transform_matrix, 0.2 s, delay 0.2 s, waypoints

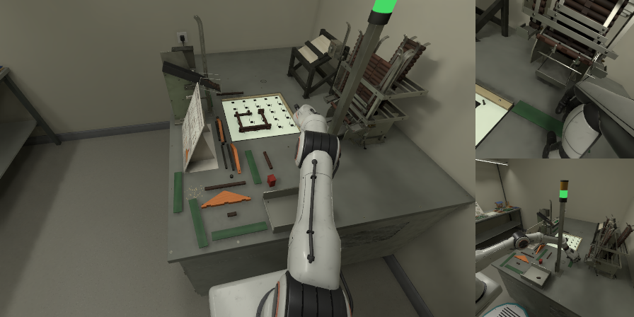R 793 -438 816, 19 1 -98, -1 -100 -1, 27, tips 22 32 158, 24 98 156, 9 62 105, -14 57 94, -30 55 84. Base. Head -12 47. Camera 21 138 1642, 67 -14 -73, -21 -98 0
matrix: 0.981 -0.008 0.192 0.793 -0.009 -1.000 0.007 -0.438 0.192 -0.009 -0.981 0.816; gripper: 0.027; thumb: 0.022 0.032 0.158; index: 0.024 0.098 0.156; middle: 0.009 0.062 0.105; ring: -0.014 0.057 0.094; little: -0.030 0.055 0.084
base: 0.000 0.000 0.000
head: -0.208 0.821

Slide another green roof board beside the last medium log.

matrix: 0.981 -0.006 0.191 0.793 -0.007 -1.000 0.007 -0.438 0.191 -0.008 -0.981 0.799; gripper: 0.026; thumb: 0.023 0.033 0.155; index: 0.023 0.100 0.156; middle: 0.009 0.062 0.106; ring: -0.014 0.058 0.093; little: -0.030 0.055 0.085
head: -0.205 0.819
